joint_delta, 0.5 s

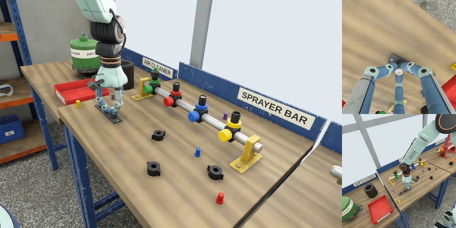R joints -27 28 109 -6 35 -54, 402 215 40, 0 0 -100, 7 100 0, 11, tips 0 -13 146, 11 6 147, -13 8 146. Torso joints 274. Base. Camera 94 -353 395, 62 60 -50, 73 -68 8

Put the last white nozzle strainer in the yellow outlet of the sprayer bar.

R500500500500500500489t500506496i491495494m509495495 B500500500
